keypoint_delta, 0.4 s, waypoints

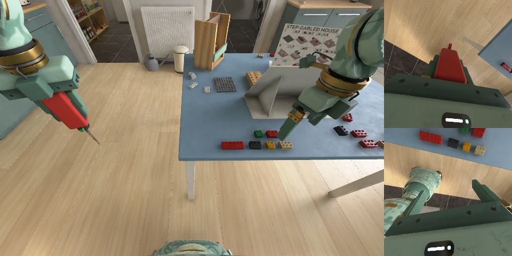R 279 287 242, 0 100 0, 91 0 42, 110. L -290 242 250, -5 100 4, 93 3 37, 42. Base. Head 0 50. Camera 550, 0 77 64, 100 0 0

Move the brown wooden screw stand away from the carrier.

R501500499500500501500500501 L501498500490499496509500503 B528450472
